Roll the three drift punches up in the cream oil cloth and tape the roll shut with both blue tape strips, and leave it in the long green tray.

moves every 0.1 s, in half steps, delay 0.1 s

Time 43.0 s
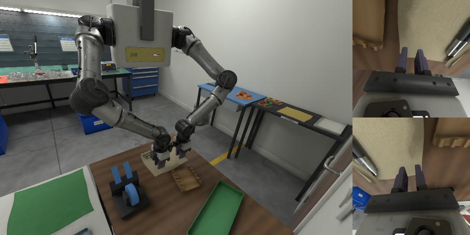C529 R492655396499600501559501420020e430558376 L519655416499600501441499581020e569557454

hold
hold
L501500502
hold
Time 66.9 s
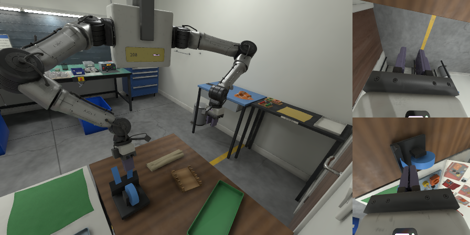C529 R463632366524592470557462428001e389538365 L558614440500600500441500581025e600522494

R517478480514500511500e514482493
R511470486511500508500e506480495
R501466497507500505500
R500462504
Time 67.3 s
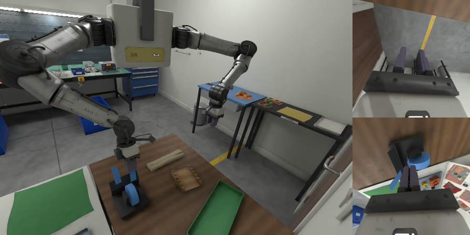C529 R466625362517596479560473424001e394531362 L558614440500600500441500581025e600522494

R511464517
R528466529
R552478546
R569492555
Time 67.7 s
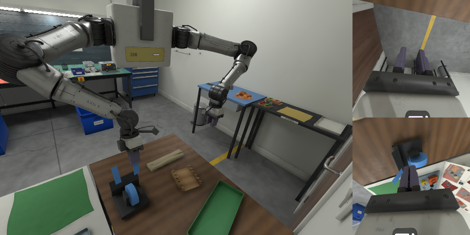C529 R471619368516596479560474424001e397529362 L558614440500600500441500581025e600522494

R576506563e583520502
R573514562
R562518559497498499500
R551522553496498495500
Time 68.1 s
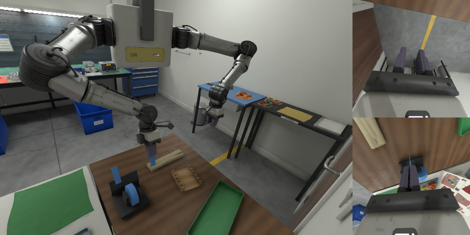C529 R485620379516596479560473424001e410533362 L558614440500600500441500581025e600522494

R541528551495500494500
R538532550493500495500
R536534551493498495500
R534534552493498495500
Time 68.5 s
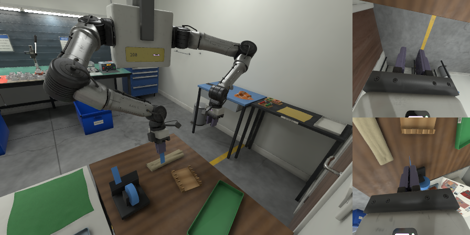C529 R494626390520595475559468426001e421542366 L558614440500600500441500581025e600522494

R532536551493498495500e545540529
R534536552493498495500e544540532
R534536550493500495500e542542535
R532536551493500495500e541542538
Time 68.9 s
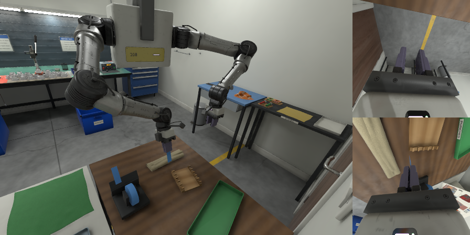C529 R501634401524592470559462429001e431551372 L558614440500600500441500581025e600522494

R533536553492498493500e539542539
R534536550494498492500e538542541
R532534547495498494500
R527528542494500496500
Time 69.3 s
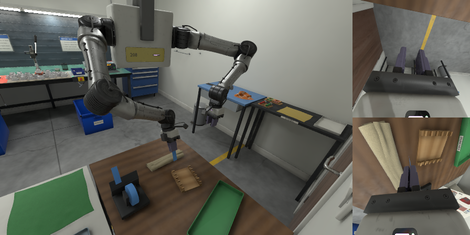C529 R508642412529589466557455431001e439560381 L558614440500600500441500581025e600523494

R517518525496500497500
R504506509
R499500498
hold
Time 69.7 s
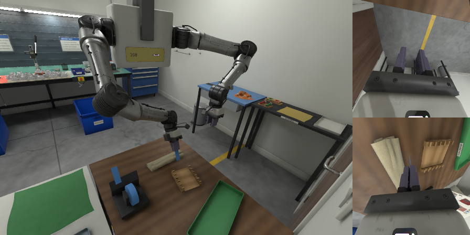C529 R511645417530588464557453432001e443564386 L558614440500600500441500581025e600522494

hold
hold
hold
R488508512500502500500
